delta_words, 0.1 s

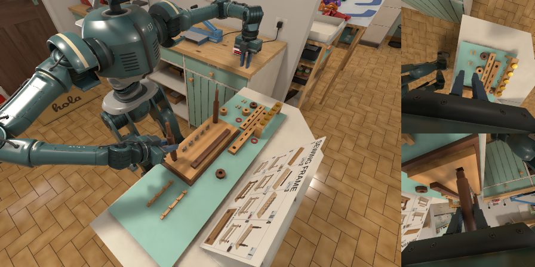R -115 571 470, 61 50 62, -71 0 70, 25. L 200 470 868, 0 100 0, 78 0 -63, 18. Base. Camera 712, -1 74 68, 100 2 0

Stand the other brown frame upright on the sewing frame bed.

R left 1 down 5 away 1 tipaway 0 close 24 L right 0 B500500500
